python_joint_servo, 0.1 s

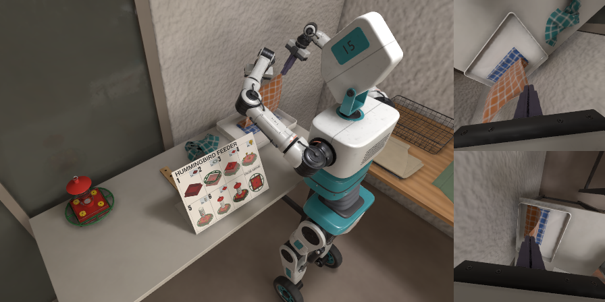R joints 94 40 -61 66 -92 99 -64, 613 -267 319, 27 29 -92, -96 2 -27, 2. L joints 112 10 -93 70 -90 77 -156, 615 -14 319, 46 -14 -88, 57 80 17, 2. Torso joints 399. Base. Camera -314 923 1120, 56 -46 -69, -64 -77 0
right.servo_j([1.635, 0.701, -1.057, 1.156, -1.610, 1.723, -1.122])
right.gripper.move(0.002)
left.servo_j([1.952, 0.166, -1.625, 1.222, -1.572, 1.349, -2.717])
left.gripper.move(0.002)
torso.move(0.399)
base.move(0.000, 0.000, 0.000)

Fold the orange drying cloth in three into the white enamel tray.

right.servo_j([1.627, 0.689, -1.065, 1.130, -1.593, 1.752, -1.129])
right.gripper.move(0.000)
left.servo_j([1.941, 0.159, -1.629, 1.224, -1.564, 1.364, -2.724])
left.gripper.move(0.000)
